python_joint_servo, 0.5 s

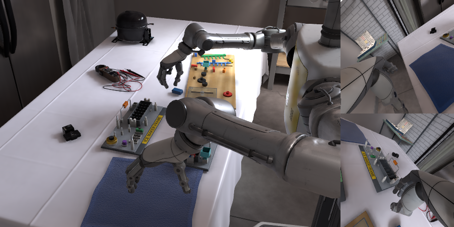R joints 6 67 -7 121 65 -62 8, 549 -423 94, 3 2 -100, 90 44 3, 25, tips 15 30 134, 26 71 136, 7 71 135, -11 43 71. L joints 64 110 -59 131 -99 55 -131, 453 358 257, 0 0 -100, -100 0 0, 104, tips 9 10 133, 25 -112 135, 6 -113 135, -11 -113 131. Torso joints 660. Base. Camera 327 1006 875, 13 -83 -54, -99 -15 -1
right.servo_j([0.099, 1.175, -0.126, 2.114, 1.129, -1.078, 0.146])
right.gripper.move(0.025)
right.move_thumb(0.015, 0.030, 0.134)
right.move_index(0.026, 0.071, 0.136)
right.move_middle(0.007, 0.071, 0.135)
right.move_ring(-0.011, 0.043, 0.071)
left.servo_j([1.120, 1.916, -1.022, 2.288, -1.731, 0.962, -2.292])
left.gripper.move(0.104)
left.move_thumb(0.009, 0.010, 0.133)
left.move_index(0.025, -0.112, 0.135)
left.move_middle(0.006, -0.113, 0.135)
left.move_ring(-0.011, -0.113, 0.131)
torso.move(0.660)
base.move(0.000, 0.000, 0.000)

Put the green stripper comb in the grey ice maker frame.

right.servo_j([-0.195, 1.184, 0.152, 2.041, 0.947, -1.081, 0.438])
right.move_middle(0.007, 0.071, 0.136)
right.move_ring(-0.011, 0.043, 0.070)
left.servo_j([1.120, 1.913, -1.022, 2.287, -1.734, 0.964, -2.291])
